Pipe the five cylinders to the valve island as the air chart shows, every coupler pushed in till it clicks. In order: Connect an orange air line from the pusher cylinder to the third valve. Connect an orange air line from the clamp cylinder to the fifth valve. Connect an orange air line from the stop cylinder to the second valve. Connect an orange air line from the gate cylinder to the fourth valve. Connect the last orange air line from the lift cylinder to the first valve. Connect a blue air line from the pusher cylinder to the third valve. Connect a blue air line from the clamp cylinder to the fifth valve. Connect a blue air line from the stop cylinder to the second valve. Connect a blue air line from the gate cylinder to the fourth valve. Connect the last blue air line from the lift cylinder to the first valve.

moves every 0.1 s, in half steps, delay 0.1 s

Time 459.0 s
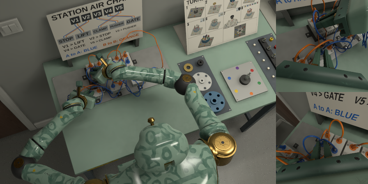C567 R454846421438571534549500587011e559805387 L454852396522573565594501467012e401808300

R500528500
R500520500 L500520500
R500508500 L500510500
R500498500 L500498500
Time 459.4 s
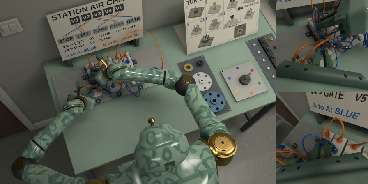C567 R454847421438570535549500587011e559806387 L454853396522572566594501467012e401809300

R500496500 L500496500
hold
R500496500500500500500
hold
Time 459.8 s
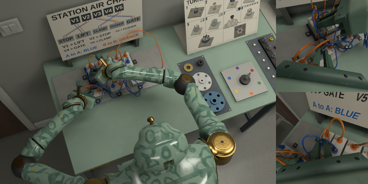C567 R454847421439572533549501587011e558806387 L454853396522574564594500467012e401808300

hold
R500496500502500501510 L500496500502500501510
hold
R501496498
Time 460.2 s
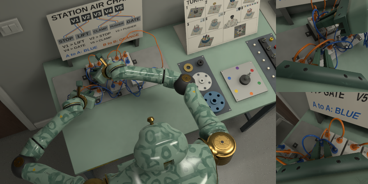C567 R454847421439572533549501587016e558806387 L454853396522574564594501467013e401808300

hold
R503500499 L501500498
R510496495 L500496494
R522488487 L498490489
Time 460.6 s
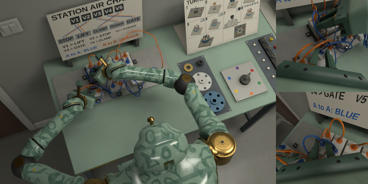C567 R454846421439572534549501587021e559805387 L454852396522573564594501467022e401808300

R539476476 L496482481
R560464467498500499500 L493474474
R579456457497500497500 L488466465496500500500
R593454448496500494500e585462518 L485462460493500502500
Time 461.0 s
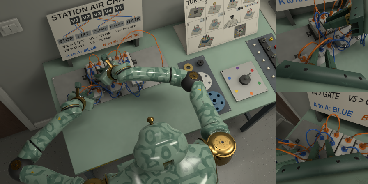C567 R463841417439572534549500587021e568804390 L453849392522573564594501467022e400806297

R604458448492500488500 L484464458488500504500
R610466452489500483500 L482468457483500506500
R617476463489500479500 L480470456478500507500
R621482476487500478500 L480472456476500508500
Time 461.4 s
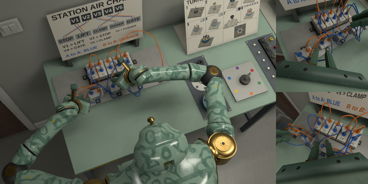C567 R484832406444577531549501587021e587795393 L449841383520579558595500467022e397799292

R625486488486500475500 L479474455475500510500
R628488496484498475519 L479476455475502510519
R630490501486498475500 L479474455475502510500
R630490503486500475500 L479474455476500508500
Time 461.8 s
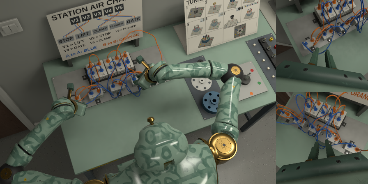C567 R511829403458588523549500587023e606788390 L444835374515589543594500467033e396792290

R626494501486500475500 L478482457474498507500
R618502500487500478500 L479490460475500510500
R596512501488500480500 L484500468479500509500
R573518500491500484500 L490512477483500506500
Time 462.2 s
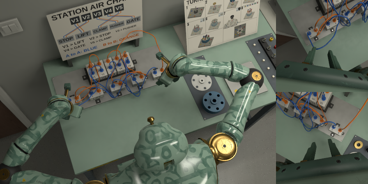C567 R538828404472595515548500587040e624784382 L440831365510596527594500467041e396787289

R542522501494500489500 L494520489
R520522499496500494500 L497522497495500502500
R509514499 L501516498
R504506500
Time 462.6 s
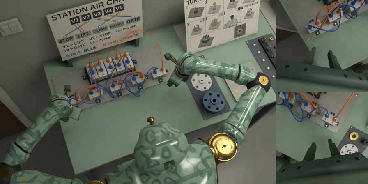C567 R548833404480597511548500588040e629785379 L438835362507598519594500467041e396787290

L501500498
hold
R498500499
hold
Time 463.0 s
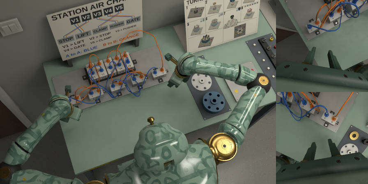C567 R548834404480597511548500587040e629786379 L438836362506598519594500467041e396787291

hold
hold
hold
hold
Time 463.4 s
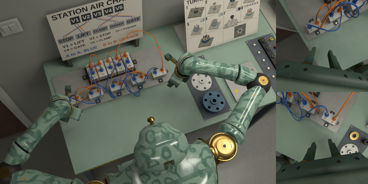C567 R548834404480597511548500587040e629786379 L438836362506598519594500467041e396787291

hold
hold
hold
hold
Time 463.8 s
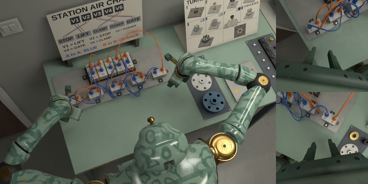C567 R548834404480597511548500587040e629786379 L438836362506598519594500467041e396787291

done
